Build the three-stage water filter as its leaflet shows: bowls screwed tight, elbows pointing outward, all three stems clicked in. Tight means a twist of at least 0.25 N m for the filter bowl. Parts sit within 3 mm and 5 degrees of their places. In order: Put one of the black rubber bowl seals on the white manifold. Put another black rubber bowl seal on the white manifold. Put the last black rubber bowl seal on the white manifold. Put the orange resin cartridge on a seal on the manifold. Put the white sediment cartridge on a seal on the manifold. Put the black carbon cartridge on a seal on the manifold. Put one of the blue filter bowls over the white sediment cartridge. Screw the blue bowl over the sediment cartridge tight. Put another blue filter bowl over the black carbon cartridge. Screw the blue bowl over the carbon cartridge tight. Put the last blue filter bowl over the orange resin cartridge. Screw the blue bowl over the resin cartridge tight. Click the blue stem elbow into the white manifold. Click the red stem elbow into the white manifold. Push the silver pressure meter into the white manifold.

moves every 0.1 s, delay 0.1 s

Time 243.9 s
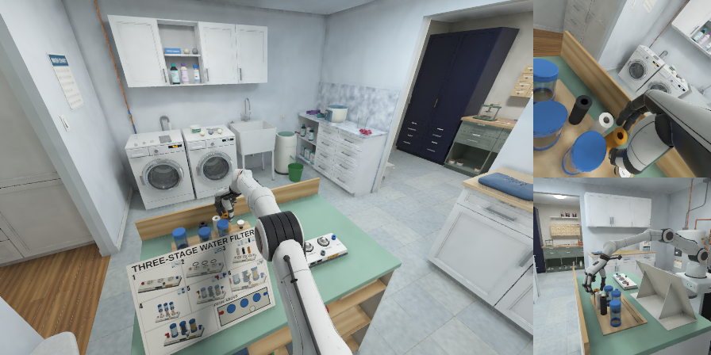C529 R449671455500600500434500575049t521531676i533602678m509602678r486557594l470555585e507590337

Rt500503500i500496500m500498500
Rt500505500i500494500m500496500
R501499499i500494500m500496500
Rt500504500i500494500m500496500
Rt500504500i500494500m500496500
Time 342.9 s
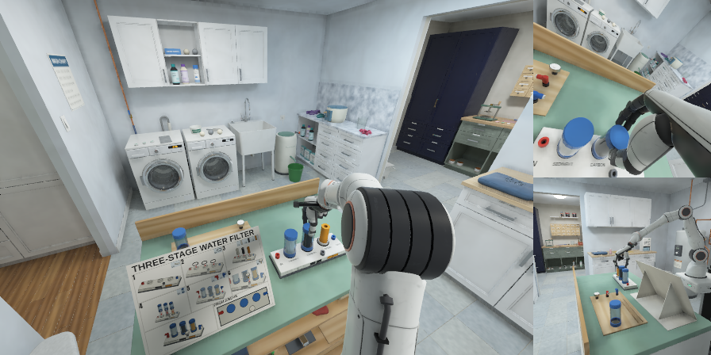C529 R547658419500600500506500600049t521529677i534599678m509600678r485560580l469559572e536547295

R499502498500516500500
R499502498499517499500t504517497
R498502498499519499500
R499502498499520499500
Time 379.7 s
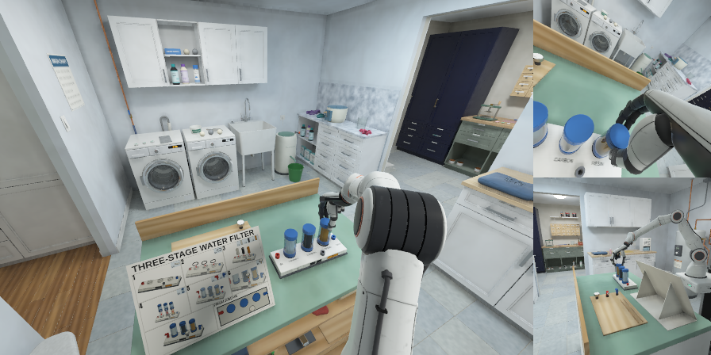C529 R569658427498600499502501600049t520530677i534601677m509600677r486561579l469559572e546553305

R498501499499519499500
R498501499499519499500
R498501498499519499500
R498502498499520499500
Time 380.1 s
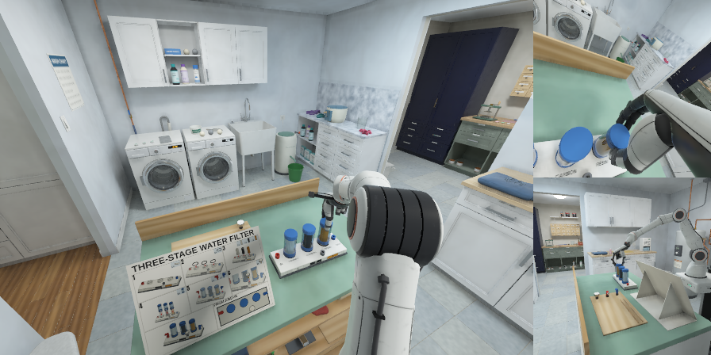C529 R568658427498600499527502596049t520530677i533602678m508600678r486561579l469559572e543552303

R498502499498521499500
R498502499498521499500
R498502499498521498500
R498502498498522499500t505517497
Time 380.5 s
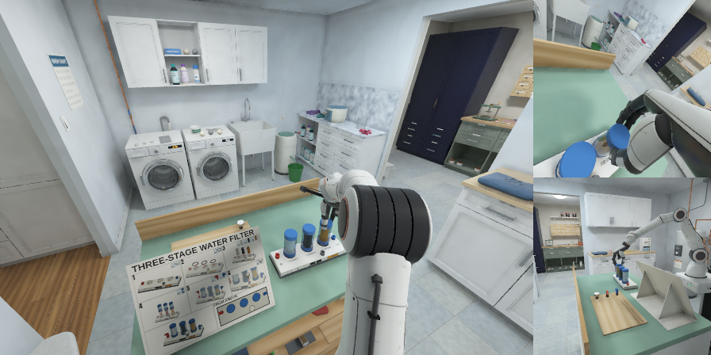C529 R568658427498600499559502581049t520531677i533602678m508600678r486561579l469559572e539552305

R498502499498527499500
R497502499498536499500
R497502499498543499500
R497503499498544499500
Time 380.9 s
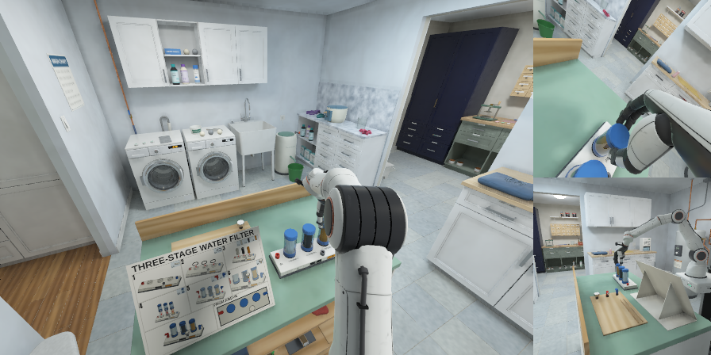C529 R568658427498600500591502542049t521531677i533602678m508600678r486561579l469559572e535557312

R497503500497544499500
R497503500497541500500
R497503500497538500500
R498503500498536500500
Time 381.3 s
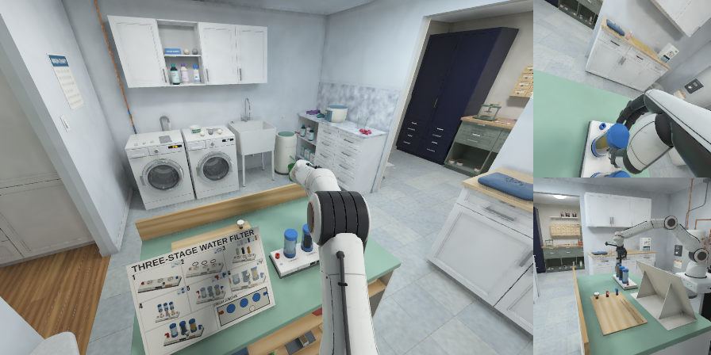C529 R568658427500600499598500481049t521531677i533602678m508600678r486561579l469559572e533571328

R498503500498529501500
R498503500499519501500
R498503499499512501500
R498503499499510501500t502515497i499490498
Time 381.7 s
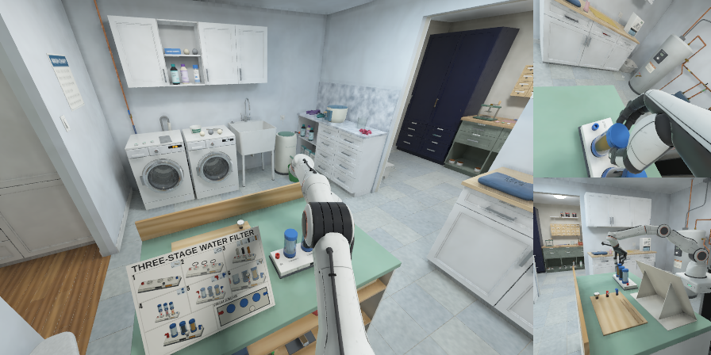C529 R568658427500600499588500452049t521532677i533603678m508601678r486561579l469559572e533581336

R498503500499510501500
R498503500499510501500
R498503499500510501500
R499502499500510501500
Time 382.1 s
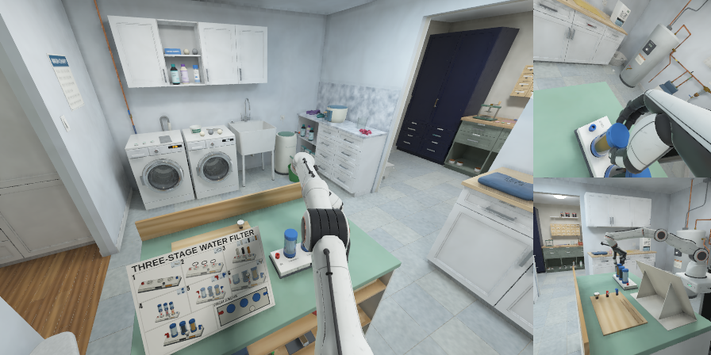C529 R568658427500600498579499439049t521532677i534603678m508601678r486561579l469559572e534590341

R499502499499510501500
R499501498499510501500
R499502498500510501500t501511498i499493499m500494498
R500501499501505500500t500504500i500498500m500498500
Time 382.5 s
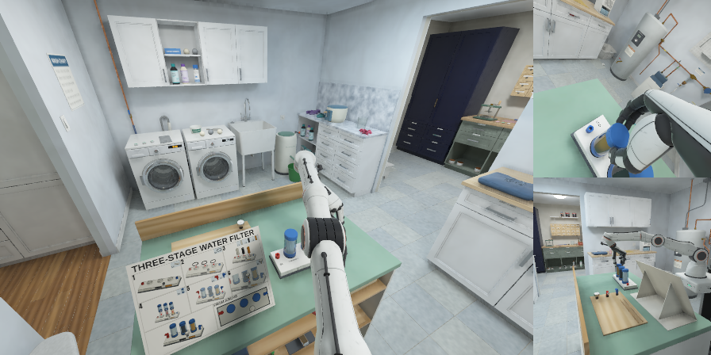C529 R568658427500600498570499428049t522532677i534603678m509601678r486561579l469559572e535600345

R500500499502500499500t500499500i500501500m500501500
R500499499i500501500m500501500
R500497500501497500500t500498500i500502500m500502500
R501497500500491501500t500498500i500502500m500502500
